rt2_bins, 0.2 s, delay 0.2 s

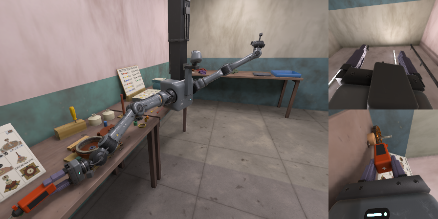R 168 -1118 866, 0 -100 -5, 2 -5 100, 43. L 444 752 1376, -26 97 3, -93 -25 26, 94. Base. Camera 821 -1148 1374, -61 70 -38, 76 65 -3

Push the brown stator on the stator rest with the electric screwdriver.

0 130 123 128 127 129 133 164 128 128 128 128 128 128 0 128 128 128
